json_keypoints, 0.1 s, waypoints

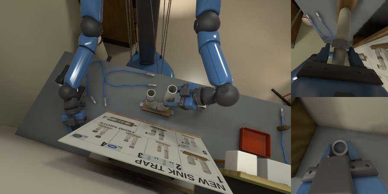R 739 -399 25, 77 4 -64, 5 -100 0, 49. L 627 36 185, -26 -72 -64, 94 -34 0, 59. Base. Camera 850 -78 767, -37 3 -93, 6 100 0
{"right": {"points": [647.6, -403.3, 101.9, 737.6, -364.1, 24.7, 741.2, -433.2, 24.9]}, "left": {"points": [658.0, 122.7, 261.4, 663.8, 22.7, 184.5, 589.3, 49.4, 184.8]}, "base": [0.0, 0.0, 0.000]}

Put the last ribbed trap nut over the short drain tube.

{"right": {"points": [647.5, -402.8, 101.8, 737.7, -367.7, 24.6, 740.9, -428.9, 24.8]}, "left": {"points": [645.2, 127.2, 260.5, 665.9, 29.1, 183.5, 588.3, 44.4, 183.8]}, "base": [0.1, 0.0, 0.001]}
